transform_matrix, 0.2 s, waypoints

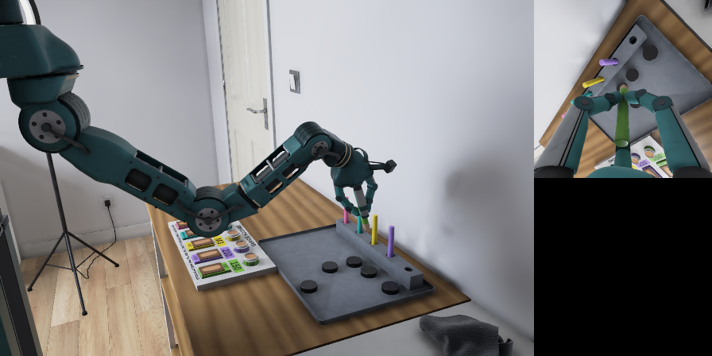R 703 -78 185, 32 7 -94, -93 -18 -33, 7, tips 0 -11 152, 10 6 152, -11 7 153. Base. Camera 170 -941 618, 31 89 -32, 94 -34 -6
matrix: 0.191 -0.927 0.323 0.703 -0.981 -0.178 0.070 -0.078 -0.007 -0.331 -0.944 0.185; gripper: 0.007; thumb: 0.000 -0.011 0.152; index: 0.010 0.006 0.152; middle: -0.011 0.007 0.153
base: 0.000 0.000 0.000

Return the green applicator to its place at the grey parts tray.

matrix: -0.014 -0.944 0.329 0.771 -1.000 0.014 -0.003 -0.145 -0.002 -0.329 -0.944 0.196; gripper: 0.009; thumb: -0.002 0.007 0.142; index: -0.014 0.001 0.138; middle: 0.017 -0.011 0.130
base: 0.001 0.000 0.000
